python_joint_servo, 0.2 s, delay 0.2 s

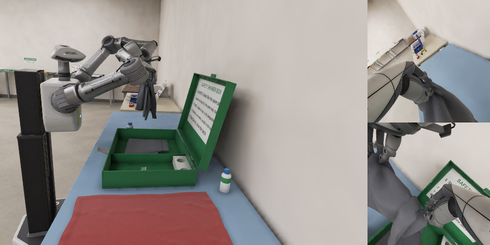R joints 106 56 -55 124 89 -101 88, 533 -64 408, -1 0 -100, 100 6 -1, 0, tips 18 48 132, 26 62 136, 4 61 136, -11 54 132. L joints 139 45 -117 79 -69 106 -61, 579 148 409, 1 0 -100, -20 -98 0, 0, tips 19 -52 131, 26 -65 136, 5 -62 135, -11 -57 132. Torso joints 625. Base. Camera 236 -1450 557, 36 89 -26, 93 -35 8
right.servo_j([1.845, 0.970, -0.968, 2.164, 1.545, -1.758, 1.537])
right.gripper.move(0.000)
right.move_thumb(0.018, 0.048, 0.132)
right.move_index(0.026, 0.062, 0.136)
right.move_middle(0.004, 0.061, 0.136)
right.move_ring(-0.011, 0.054, 0.132)
left.servo_j([2.433, 0.793, -2.039, 1.374, -1.197, 1.851, -1.067])
left.gripper.move(0.000)
left.move_thumb(0.019, -0.052, 0.131)
left.move_index(0.026, -0.065, 0.136)
left.move_middle(0.005, -0.062, 0.135)
left.move_ring(-0.011, -0.057, 0.132)
torso.move(0.625)
base.move(0.000, 0.000, 0.000)

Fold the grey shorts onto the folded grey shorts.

right.servo_j([1.846, 0.968, -0.969, 2.162, 1.545, -1.759, 1.536])
right.move_thumb(0.023, 0.085, 0.110)
right.move_index(0.020, 0.034, 0.123)
right.move_middle(0.005, 0.046, 0.128)
left.servo_j([2.432, 0.794, -2.040, 1.374, -1.198, 1.851, -1.068])
left.move_thumb(0.023, -0.084, 0.110)
left.move_index(0.021, -0.037, 0.123)
left.move_middle(0.005, -0.049, 0.129)
left.move_ring(-0.011, -0.057, 0.131)
base.move(-0.021, -0.111, -0.007)
